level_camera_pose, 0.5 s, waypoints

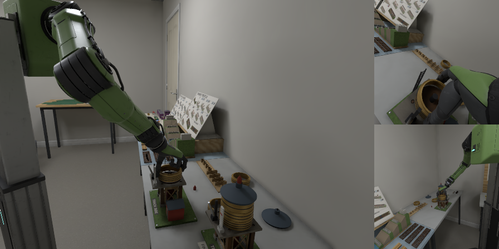R -57 387 731, -6 99 11, 85 -1 53, 90, tips 14 -6 124, 24 99 125, 6 100 125, -10 43 56. Base. Camera 524, 1 26 97, 100 -3 0
R486597433494599511585499553090t500500500i500500500m500500500r500500500 B500500500

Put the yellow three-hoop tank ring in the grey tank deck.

R486599433495599511588499547076t501515502i498491501m500494500r500499501
